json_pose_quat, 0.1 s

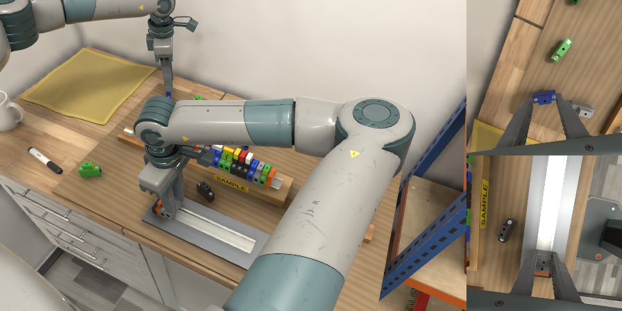R 420 39 82, 0 0 -100, -100 -7 0, 25. L 763 308 87, 0 0 -100, -81 -59 0, 44. Base. Camera 120 -258 748, 57 29 -77, 49 -87 4
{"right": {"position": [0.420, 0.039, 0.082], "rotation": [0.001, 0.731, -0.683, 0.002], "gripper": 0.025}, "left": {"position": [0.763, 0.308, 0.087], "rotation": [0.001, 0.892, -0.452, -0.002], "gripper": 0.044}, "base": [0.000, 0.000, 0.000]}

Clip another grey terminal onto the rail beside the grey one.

{"right": {"position": [0.421, 0.040, 0.075], "rotation": [0.000, 0.731, -0.683, 0.002], "gripper": 0.015}, "left": {"position": [0.763, 0.307, 0.087]}}
